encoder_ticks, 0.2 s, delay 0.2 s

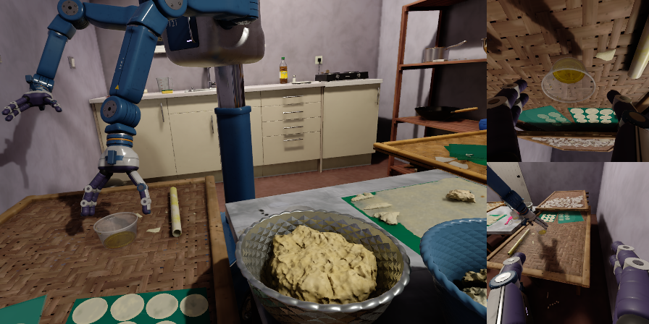R joints 113 44 82 64 -61 -58, 598 -317 248, 50 79 -37, 84 -54 -3, 126, tips 0 -75 146, 12 74 147, -12 74 147. L joints 92 -7 65 -73 -17 19, 669 224 41, 38 23 -90, -54 84 -1, 122, tips 0 70 146, 12 -69 146, -12 -69 146. Torso joints 788. Camera 989 829 321, -78 -56 -29, -57 82 -6
3329,2552,2983,2778,1349,1383,126,0,-75,146,12,74,147,-12,74,147,3093,1974,2783,1218,1860,2262,122,0,70,146,12,-69,146,-12,-69,146,788

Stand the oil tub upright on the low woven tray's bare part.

3329,2551,2984,2778,1349,1383,126,0,-75,146,12,74,147,-12,74,147,3214,1940,2943,1121,1872,2409,122,0,70,146,12,-69,146,-12,-69,146,788
